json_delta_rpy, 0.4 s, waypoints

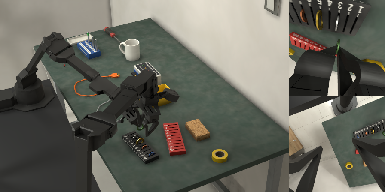R 364 -212 265, -10 0 -99, 2 100 -1, 66. L 436 46 78, 45 1 -89, -7 100 -2, 2. Camera -90 -1452 1292, 29 78 -56, 93 -37 -4

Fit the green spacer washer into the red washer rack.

{"right": {"position": {"x": 0.1, "y": 0.1, "z": -0.1}}, "left": {"position": {"x": 92.7, "y": -59.2, "z": -0.7}, "rotation": {"roll": 1.9, "pitch": -22.5, "yaw": -15.7}, "grip": 0.00}}
